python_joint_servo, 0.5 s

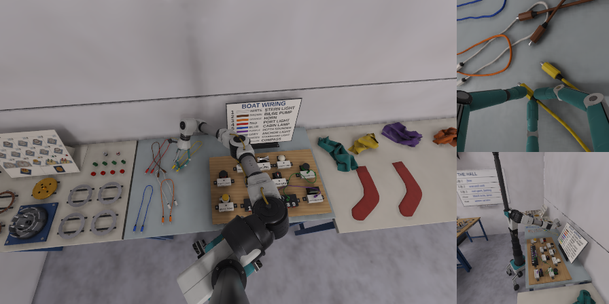R joints 64 26 -81 42 -65 81 -110, 592 -58 16, -29 56 -78, 35 -69 -63, 9, tips 0 -15 199, 8 4 199, -8 4 198. Torso joints 450. Base. Camera 34 -45 1104, 38 -27 -89, -59 -81 0
arm.servo_j([1.115, 0.446, -1.418, 0.733, -1.142, 1.414, -1.922])
arm.gripper.move(0.009)
arm.move_thumb(0.000, -0.015, 0.199)
arm.move_index(0.008, 0.004, 0.199)
arm.move_middle(-0.008, 0.004, 0.198)
torso.move(0.450)
base.move(0.000, 0.000, 0.000)

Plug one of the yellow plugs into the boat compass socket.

arm.servo_j([1.156, 0.537, -1.395, 0.915, -1.146, 1.391, -1.758])
arm.gripper.move(0.000)
arm.move_index(0.002, 0.003, 0.197)
arm.move_middle(-0.003, 0.004, 0.197)
